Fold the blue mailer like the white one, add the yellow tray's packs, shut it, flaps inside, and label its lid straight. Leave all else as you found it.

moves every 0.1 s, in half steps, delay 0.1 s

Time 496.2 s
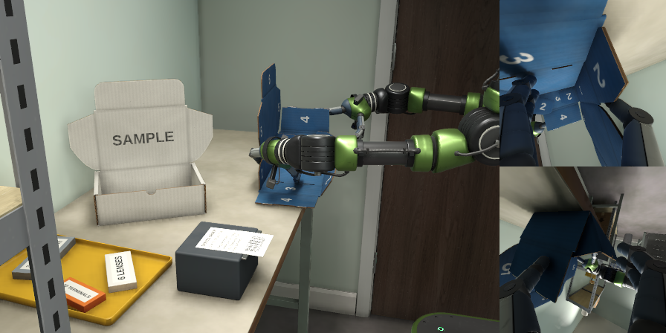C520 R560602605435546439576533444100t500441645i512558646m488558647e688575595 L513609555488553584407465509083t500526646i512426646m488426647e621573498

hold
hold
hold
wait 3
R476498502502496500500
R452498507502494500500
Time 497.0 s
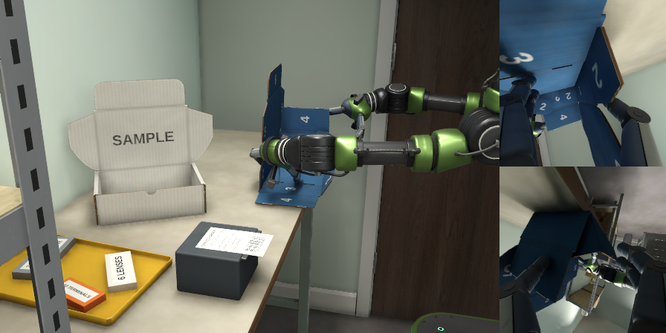C520 R559602605436546439576533444100t500441645i512558646m488558647e688575595 L513609555488553584407465509082t500525646i512425646m488426647e621573498

R435496510502492500500
R433498510504490500500
R448494501512482497500
R465498487524472496500t500501501
R477494472527466493500
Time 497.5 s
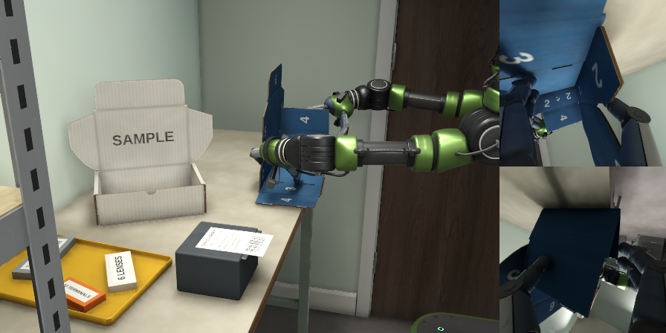C520 R548601606443550435582535455102t500441645i512560646m488559646e673576602 L513609555488553584407465509082t500525646i512425646m488426647e621573498

R482496462529464491500
R484504459531464487500i500497501
R486514461531466485500i500496501
R489520471533466483500t500501500m500499500
R493524485532468481500t500504500i500494501m500496500
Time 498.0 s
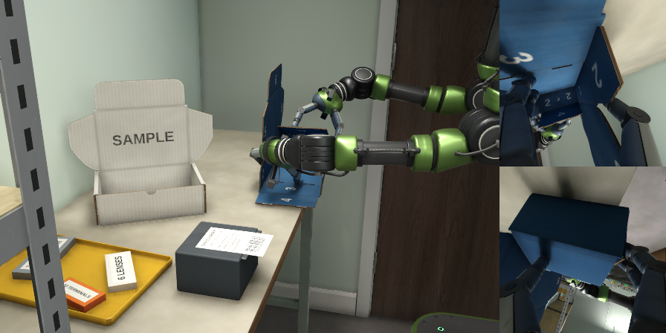C520 R545602599465569437593534485103t500440646i512561646m488558647e662576605 L513609555488553584407465509082t500525646i512425646m488426647e621573498

R496522498534470481500t500507501i500492502m500494501
R499520506536472480500
R499518512538474482500t500504500i500493501m500497500
R499516514537476484500t500501500i500495500m500501500
R499512510525482490500i500496500
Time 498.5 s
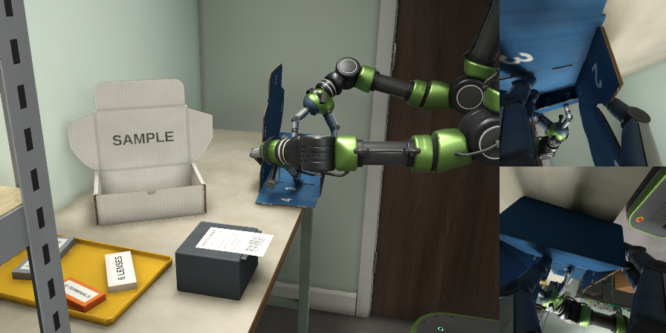C520 R545607600487587452597521512095t500444646i512559647m488553647e652574608 L513609555488553584407465509082t500525646i512425646m488426647e621573498

Rt500499500i500497500
R500504504506496497500t500499500m500502500
hold
Rt500499500i500496501
Rt500499500
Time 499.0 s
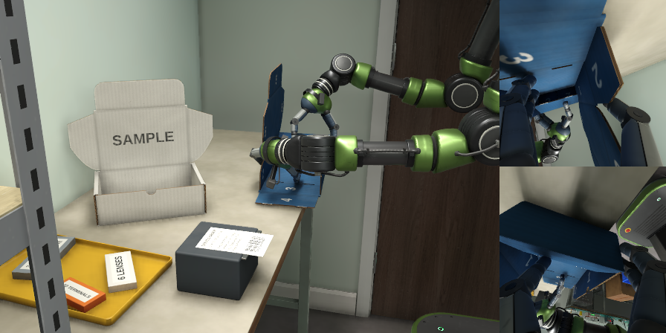C520 R545608601491590457597518517098t500443646i512561646m488556647e650573608 L513609555488553584407465509082t500525646i512425646m488426647e621573498

R504506500506494497500t500505500i500492501m500497500
R512512499516484496500t500514501i500485502m500490501
R520518496526474496500t500524500i500478501m500482500
R526520494530468495500t500524500i500479501m500483500
R524522494532466497500t500524496i500477498m500482497
R522524494532464499500t500524494i500475496m500479496
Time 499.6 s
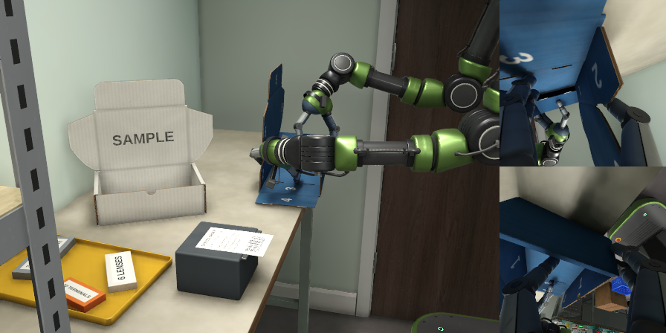C520 R548610601498595470593513534063t500462646i512544647m488540647e648573607 L513609555488553584407465509082t500525646i512425646m488426647e621573498

R518524498530464503500t500523493i500475495m500479495
R515522505529462505500t500514497i500480497m500483498
R509520509525462510500t500503501i500488499m500491500
R505518512523462512500t500495503i500495500m500497501
R501514512522462516500t500492503i500502501m500500501
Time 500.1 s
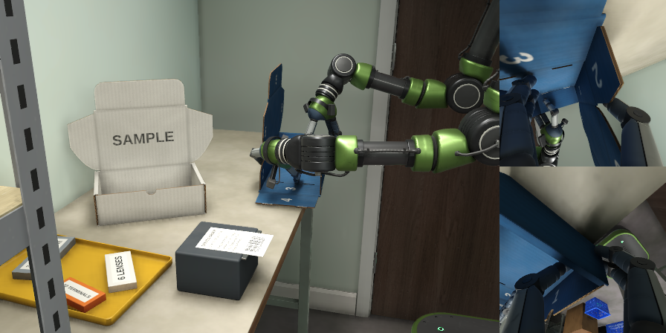C520 R551614602501600491580505560025t500482642i512523645m488524645e649573605 L513609555488553584407465509082t500525646i512426646m488426647e621573498

R499510512522462518500t500493502i500506502m500501501
R497506512520460520500t500499501i500500501m500497500
R497506510520460520500t500501501
R501506510520462520500i500498500m500496499
R503508510520462520500t500501500m500499500
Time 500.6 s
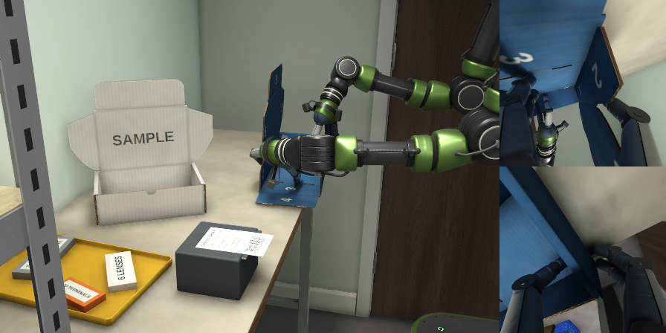C520 R551616604488599504558503581034t500473645i512524646m488524646e653574605 L513609555488553584407465509082t500525646i512425646m488426647e621573498

R503508510516468517500
Rt500493500i500510501m500510501
Rt500492500
R502504504502498500500t500493500
R502500502502500500500t500496500
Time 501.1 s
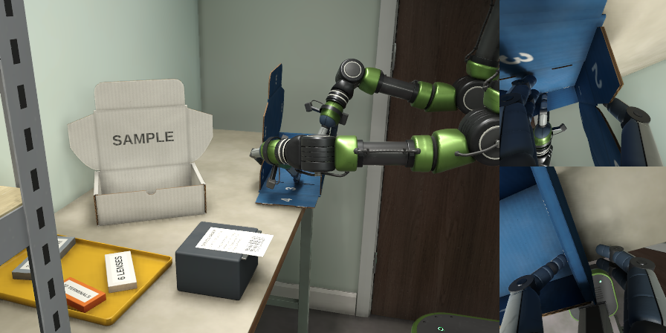C520 R551617605478597510544501590049t500465645i512531647m488531647e655575604 L513609555488553584407465509082t500525646i512425646m488426647e621574498

hold
hold
Rt500501500 L500500500500500500500
Rt500502500
Rt500503500
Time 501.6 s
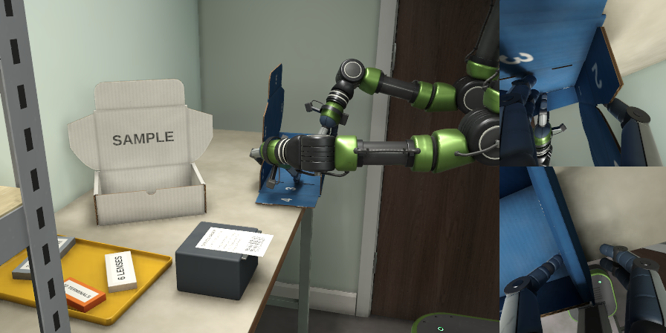C520 R551617605478597510544500590054t500462645i512533647m488533647e655575604 L513609555489553584406467509083t500524646i512420644m488426647e620574498

L504498500t500496499i500501500
Rt500504500 Li500497498
hold
Rt500504500
L506508499498502504500t500498500
